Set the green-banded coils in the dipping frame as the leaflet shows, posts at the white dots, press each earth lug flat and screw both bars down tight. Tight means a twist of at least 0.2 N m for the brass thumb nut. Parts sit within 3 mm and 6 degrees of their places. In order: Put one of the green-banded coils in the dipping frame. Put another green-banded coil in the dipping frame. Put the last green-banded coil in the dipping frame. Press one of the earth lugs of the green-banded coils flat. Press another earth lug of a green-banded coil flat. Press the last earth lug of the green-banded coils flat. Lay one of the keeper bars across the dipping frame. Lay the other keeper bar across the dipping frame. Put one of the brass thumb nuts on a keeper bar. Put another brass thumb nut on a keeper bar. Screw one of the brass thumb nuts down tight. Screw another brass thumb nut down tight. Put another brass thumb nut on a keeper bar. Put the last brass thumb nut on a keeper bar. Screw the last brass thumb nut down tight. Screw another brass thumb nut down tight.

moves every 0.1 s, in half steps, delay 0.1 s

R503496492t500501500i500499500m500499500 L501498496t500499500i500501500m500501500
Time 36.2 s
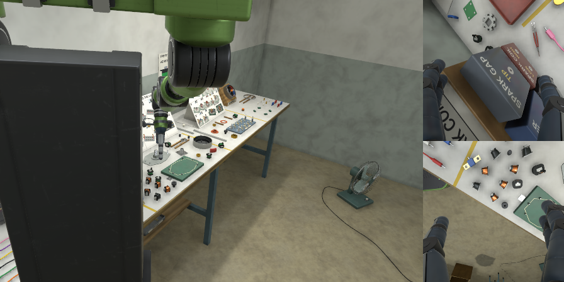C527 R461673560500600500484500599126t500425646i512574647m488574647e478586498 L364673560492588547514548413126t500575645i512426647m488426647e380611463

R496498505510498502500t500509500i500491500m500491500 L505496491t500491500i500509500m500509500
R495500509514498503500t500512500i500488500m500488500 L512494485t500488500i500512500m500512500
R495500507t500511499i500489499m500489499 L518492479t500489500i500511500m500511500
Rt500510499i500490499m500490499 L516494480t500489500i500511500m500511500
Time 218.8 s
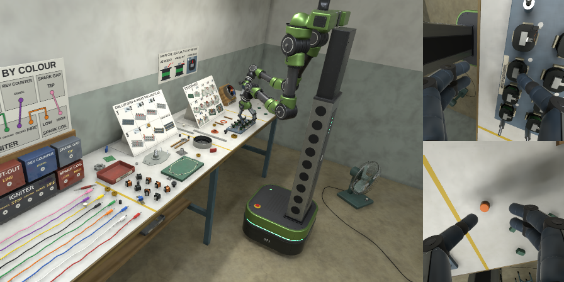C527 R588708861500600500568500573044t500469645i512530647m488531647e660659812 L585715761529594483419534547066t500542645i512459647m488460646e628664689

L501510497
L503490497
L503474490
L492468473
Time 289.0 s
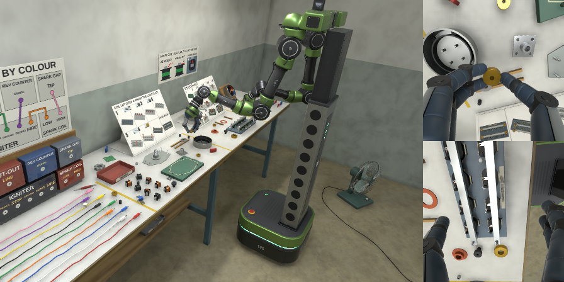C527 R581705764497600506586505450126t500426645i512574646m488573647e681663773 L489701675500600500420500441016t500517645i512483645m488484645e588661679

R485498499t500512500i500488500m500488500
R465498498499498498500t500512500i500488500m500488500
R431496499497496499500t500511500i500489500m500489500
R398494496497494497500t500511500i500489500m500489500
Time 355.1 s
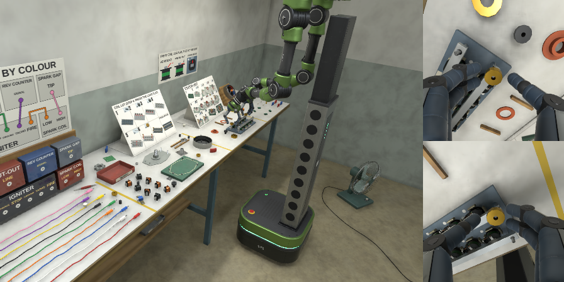C527 R585716801500600500584500554035t500473645i512525646m488525646e670629770 L557715751500600501400500501037t500529645i512474646m488474646e610629678

Rt500503500i500497500m500497500 L502500499500502500500t500497500i500504500m500503500
Rt500504500i500496500m500496500 Lt500495500m500504500
Ri500496500 Lt500495500i500505500m500504500
R502500499t500504500i500496500m500496500 Lt500495500i500505500m500504500
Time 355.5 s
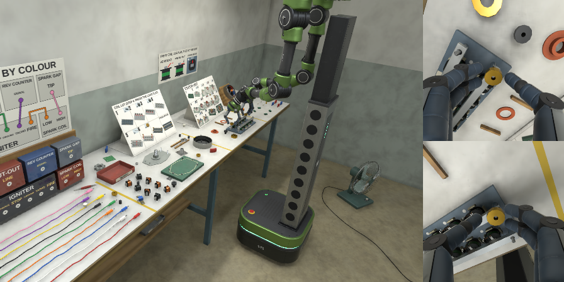C527 R585716801500600500584500554028t500476645i512522646m488522646e670629770 L557716752500600501400500502028t500523645i512478646m488478646e610629678

Rt500504500i500496500m500496500 Lt500495500i500504500m500504500
Rt500504500i500496500 Lt500498500i500505500m500504500
Rt500504500i500501500m500496500 Lt500501500i500505500m500504500
R502498499500504500500t500504500i500501500 L502498499500504500500i500505500m500504500
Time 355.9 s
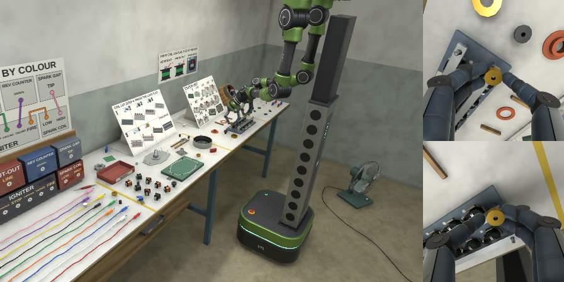C527 R585716801500600500584500554022t500480645i512520647m488519646e670629770 L557716752500600501400500502022t500521646i512483646m488482646e610629678

R502498499500522500500t500504500m500501500 L502500499500520500500i500505500m500504500
R500500500500542500500t500499500i500499500m500499500 L500500500501540502500i500499500m500504500
R500500500500558500500t500508497i500493498m500493498 L497500499501558502500m500505500
R500500500501562502500t500516492i500486495m500486495 L497500499501564502500t500490497i500508497m500506498
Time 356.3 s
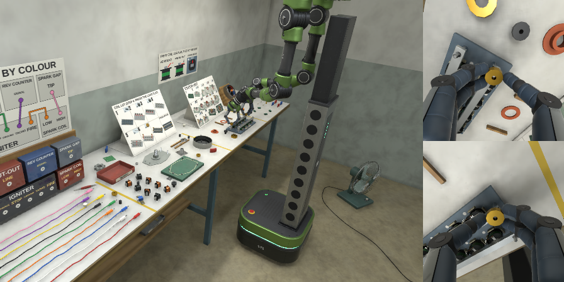C527 R585716801501600500590500543020t500482645i512520646m488518646e671629770 L557716752500600501401500514021t500522646i512484647m488485647e611629677

R501498497501548502500t500522489i500483493m500483493 L497498499501548502500t500480492i500517494m500513494
Rt500523488i500482493m500483493 L497498499t500473487i500523490m500520490
R502498499t500524488i500481493m500482493 L497498499501512502500t500475488
Lt500476488
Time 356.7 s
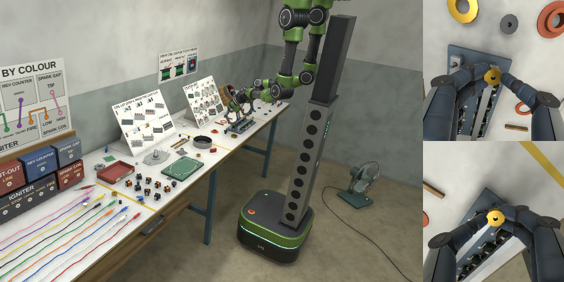C527 R585716801500600500598500520015t500484644i512518646m488516646e674629768 L556716752500600501407499537015t500518644i512485647m488486646e612629674

Lt500477489i500523490
Ri500482493
R501498497500504500500 L499498498500504500500
R502498499500516500500 L499498498500516500500
R504498499500530500500 L499498498500530500500
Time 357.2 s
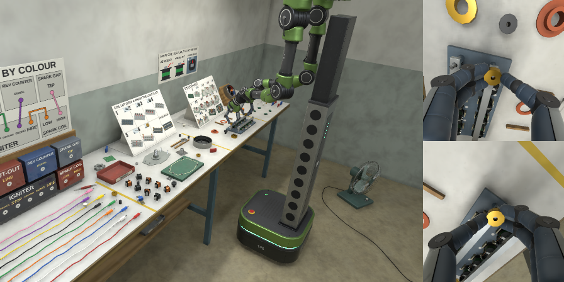C527 R585716801500600500598500519015t500484644i512517646m488516646e674629768 L556716752500600501408499538015t500518644i512485646m488487646e612629674

R504498499500540500500 L498498501500542500500
R504498499500544500500 L498498501501544502500
R501498497500534500500 L498498501501534502500
hold
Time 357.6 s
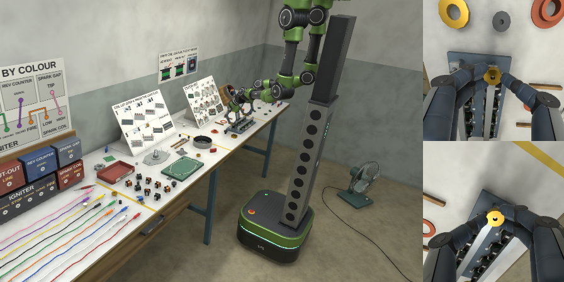C527 R585716801501600500600499502015t500484644i512517645m488516646e676629768 L556716752501600501416500554015t500518644i512484647m488487646e613629673

R502498499501510502500 L497496497501510502500i500525489m500517493
hold
hold
L497498497
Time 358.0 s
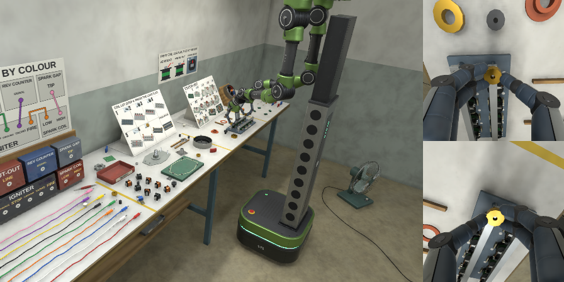C527 R585716801500600500600500494014t500484644i512517646m488515646e676629767 L557716752500600501421500561014t500517644i512484647m488488645e613629673

Rt500518492i500487495m500487495 Lt500483493i500520492m500512495
Rt500506498i500495499m500495499 L497496497t500494498i500507498m500504498
R502496499t500499500i500501500m500501500 Lt500501500i500499500m500499500
Rt500498500i500502500m500502500 L497496497t500502500i500498500m500498500
R502496499t500498500i500503500m500503500 L497496497t500503500i500498500m500498500
R502492499t500497500i500504500m500504500 L499492496t500504500i500498499m500497499
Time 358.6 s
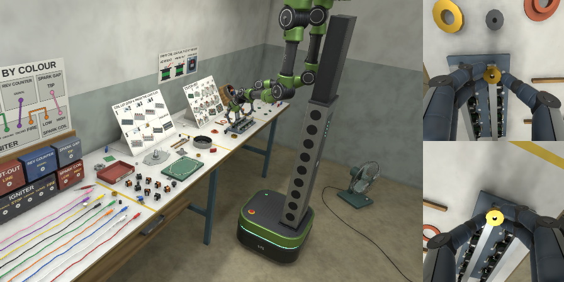C527 R585716801500600500600500493019t500481644i512519646m488517646e677629767 L556716752500600501421499561019t500519644i512481648m488485646e613629673

R501486497t500491500i500509500m500510500 L499486496t500508501i500491499m500488500
R501472497t500492501i500507500m500509500 L500470496t500506501i500491499m500487500
R502458495m500506500 L500454494t500505501i500494499m500488500
R505442485500494500500 L491442486500496500500i500499500m500497501
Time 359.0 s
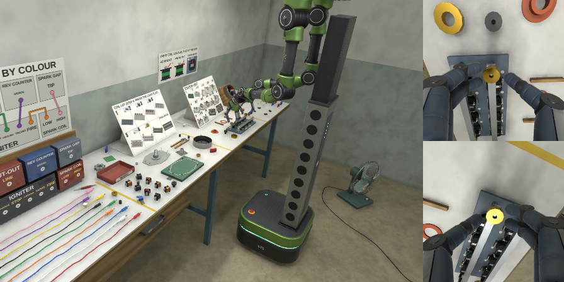C527 R585714801500600500600500493034t500474645i512526646m488525646e677629767 L556714752500600501421499561034t500526645i512474647m488475646e614629672

R508434471500488500500 L475436473500490500500m500501500
R510438453500480500500 L449444451500482500500
R512450442500476500500 L425458426500472500500
R510466443500476500500 L401474403500464500500m500501500
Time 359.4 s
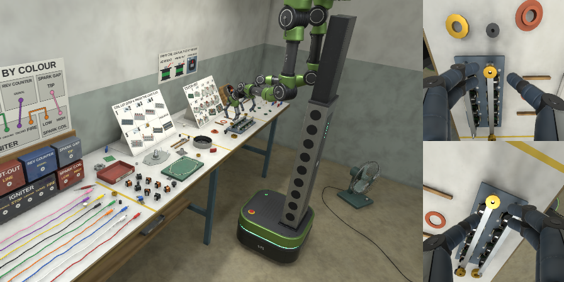C527 R586704797500600500600500500037t500472645i512527646m488527646e683628765 L551704747500600501418499557038t500528645i512472647m488472646e617629669

R509480451500480500500 L384486388500458500500
R507490469 L376492378498456501500
R504496483 L370496374498454501500
L370496372498454501500
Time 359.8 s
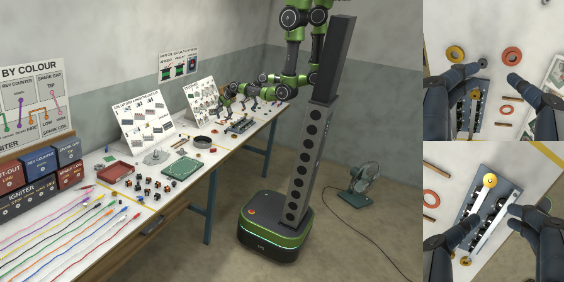C527 R588701790500600501600500509037t500472645i512527646m488527646e686628765 L536702733500600502408499540038t500528645i512473647m488473646e618629671

Rt500499500 L369496370498454501500
L369496370498454501500
L370496372498454501500
L379496381498456501500
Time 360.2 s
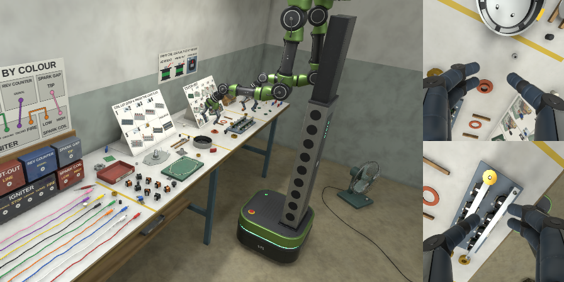C527 R588701789500600500599500510038t500472645i512527646m488527646e686628765 L513701711500600502401500514038t500528645i512473647m488473646e608629678

L393496393498460501500
L416498416498470501500
L441498441499478503500
L467498465
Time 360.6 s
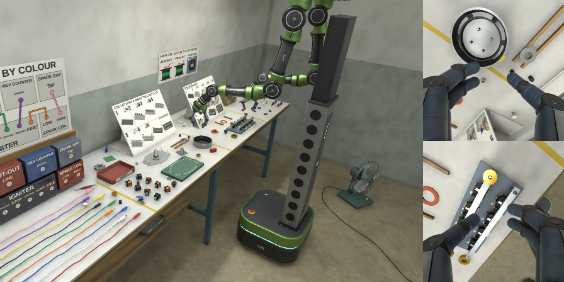C527 R588701789500600500599500510038t500472645i512527646m488527646e686628765 L498701697501600502400501495038t500528645i512473647m488473646e599628679

hold
L496496495498498501500
hold
hold
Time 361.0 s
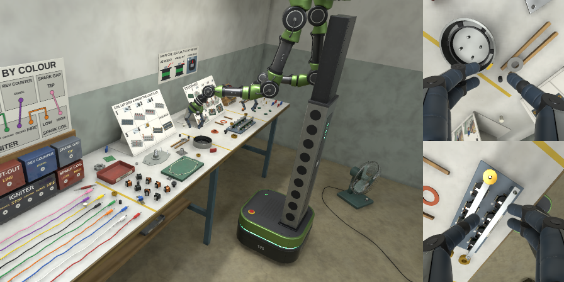C527 R588701789500600500599500510038t500472645i512527646m488527646e686628765 L494701692500600501401500490038t500528645i512473647m488473646e596628679

hold
hold
B500503500
B500508500
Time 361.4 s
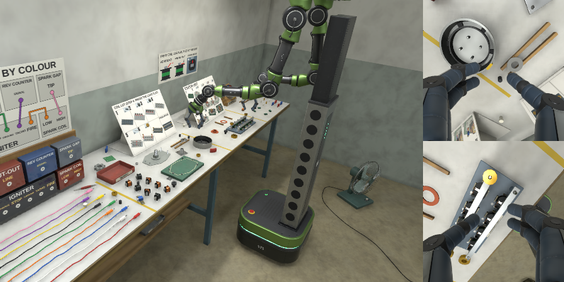C527 R587701789500600500599500510038t500472645i512527646m488527646e686628765 L494701692500600501401500490038t500528645i512473647m488473646e595628679

B500515500
B499521500
B499526500
B499532500
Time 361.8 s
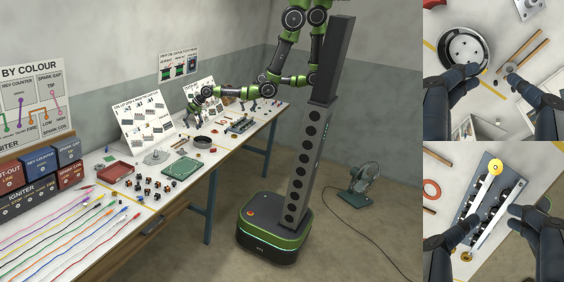C527 R585701784500600500599500510038t500472645i512527646m488527646e683628760 L491701687500600500401500490038t500528645i512473647m488473646e593628675

L500500496 B499537500
B499543500
B499547500
B499552500
